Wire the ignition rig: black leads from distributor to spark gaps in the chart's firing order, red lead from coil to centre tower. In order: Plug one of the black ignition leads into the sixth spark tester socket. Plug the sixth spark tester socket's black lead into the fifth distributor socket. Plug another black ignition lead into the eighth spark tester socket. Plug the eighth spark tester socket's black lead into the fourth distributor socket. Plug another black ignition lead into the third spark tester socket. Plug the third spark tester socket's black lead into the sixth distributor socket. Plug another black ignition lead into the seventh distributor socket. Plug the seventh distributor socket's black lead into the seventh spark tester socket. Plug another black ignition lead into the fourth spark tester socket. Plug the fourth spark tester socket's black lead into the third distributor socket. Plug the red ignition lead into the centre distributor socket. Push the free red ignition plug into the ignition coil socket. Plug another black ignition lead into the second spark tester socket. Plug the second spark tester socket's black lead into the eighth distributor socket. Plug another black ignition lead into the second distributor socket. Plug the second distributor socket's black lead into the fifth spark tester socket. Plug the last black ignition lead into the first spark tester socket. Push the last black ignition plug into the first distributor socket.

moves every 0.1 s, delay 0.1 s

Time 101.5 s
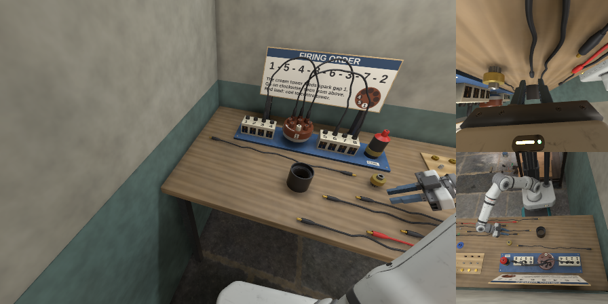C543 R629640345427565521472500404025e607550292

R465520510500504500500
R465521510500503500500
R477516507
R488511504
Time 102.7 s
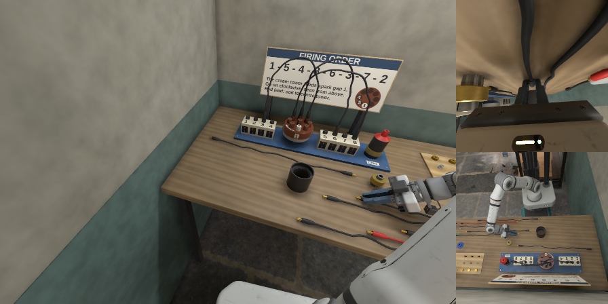C543 R615649349427564524468500405013e603548296

hold
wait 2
R500492500502496494500
R500481500505491488500
R497473503507489486500
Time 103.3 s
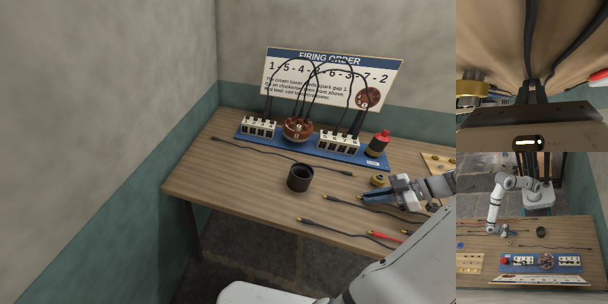C543 R615647349430568523473504404013e601547295

R494473506507489486500
R491474510506489486500
R489474512506490487500
R488475513507490487500
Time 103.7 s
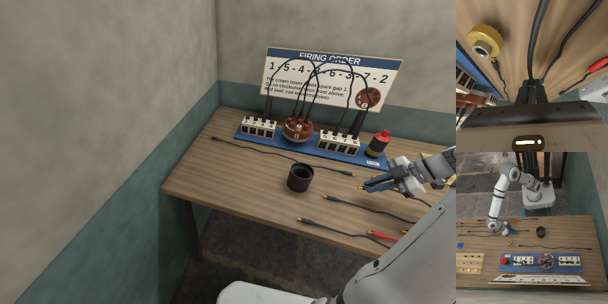C543 R612634353444580519493519402013e586535291

R487475514507489487500
R485476515507489486500
R485478517507490486500
R485479517507490487500
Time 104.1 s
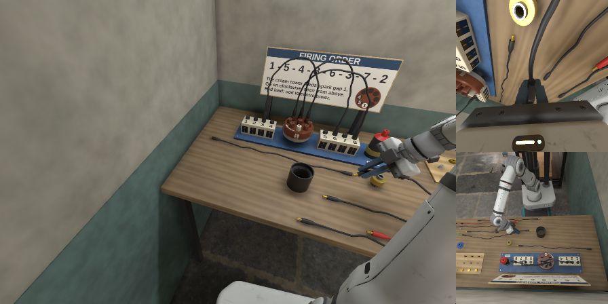C543 R605624360458588521514529405013e574528287

R485481519507489487500
R486483521506489487500
R486485522507490486500
R486487523507490486500
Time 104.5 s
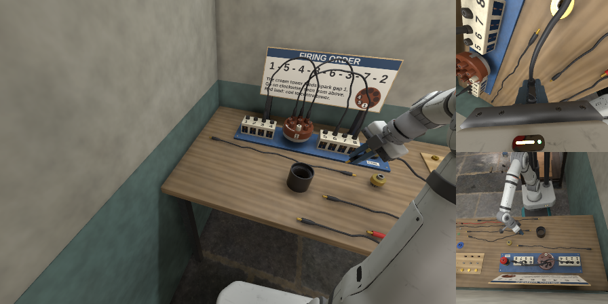C543 R599616368473593524535533412013e565525285

R486488525507489487500
R488491528507489487500
R489493529507490486500
R489495529507490486500
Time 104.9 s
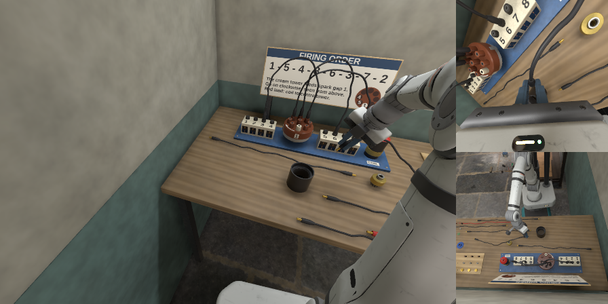C543 R594613379486594530553533422013e561524285

R490496531507489486500
R491498532507489487500
R491498533507490487500
R492498534507490486500
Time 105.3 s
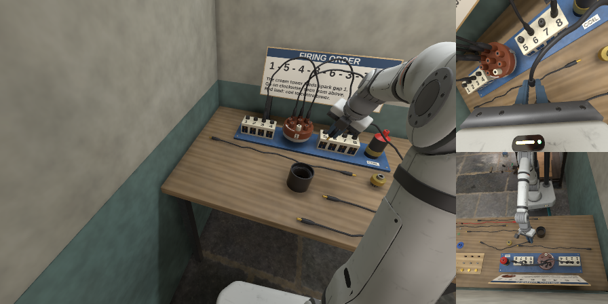C543 R589611394501592539572527436013e557525290

R492500535507489486500
R493501535507489487500
R493501535507490487500
R494501534507490486500
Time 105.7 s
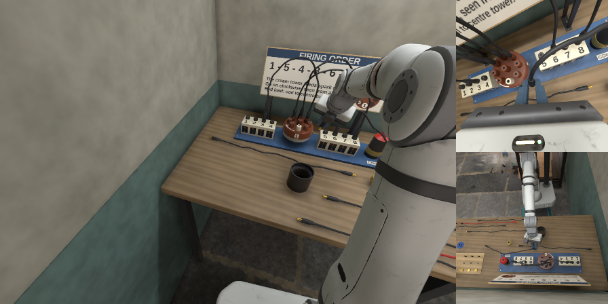C543 R586612407511587548585518450013e556527295

R494501533507489486500
R495502531507489486500
R496502527507490487500
R497501516505494492500
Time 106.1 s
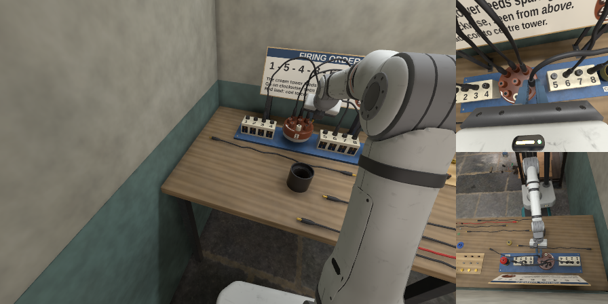C543 R583612423520577560594502467013e554531303

hold
hold
hold
R501500500
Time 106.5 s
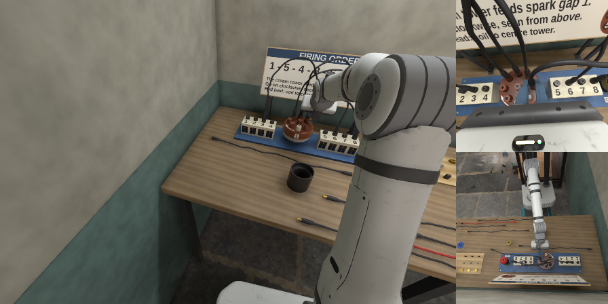C543 R583613424521576562595500468013e554531304

hold
hold
hold
hold
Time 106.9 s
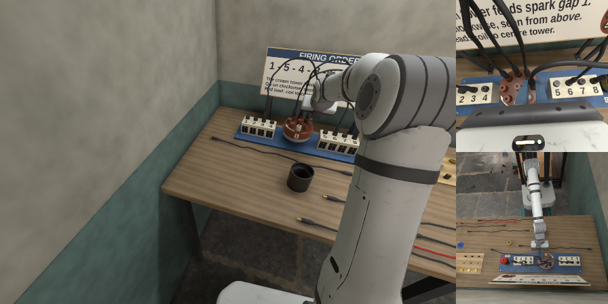C543 R583613424521576562595500468013e554531304

hold
R500504500
R500509501
R500512501
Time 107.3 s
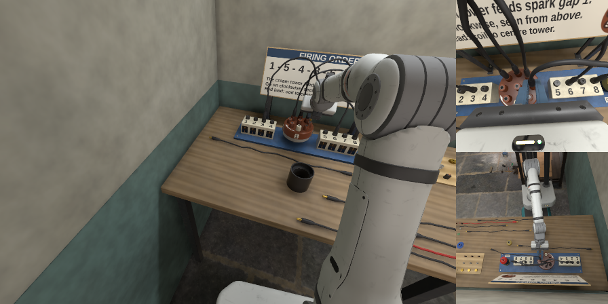C543 R583615424521576562595500468013e554532305

R500512501
R500507500
hold
hold
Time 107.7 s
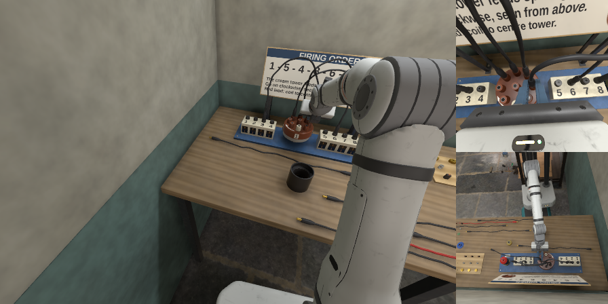C543 R584617425521575563595500468013e554532306

hold
hold
R500511501
R500519502
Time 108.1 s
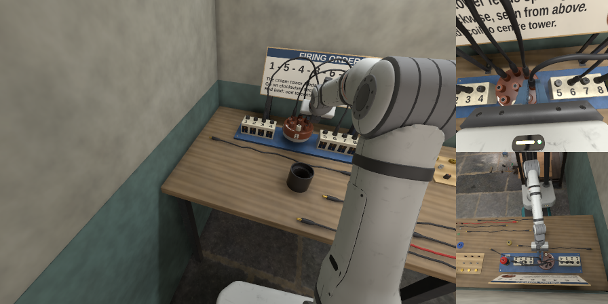C543 R584617425521575563595500468013e554532306

R501523503
R501526504
R501525504
R501520503
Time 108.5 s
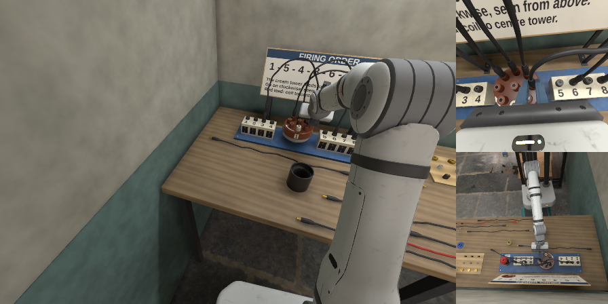C543 R584620426521573565595500468013e555534309

R500510501
R499499498
R499497498
R499496498
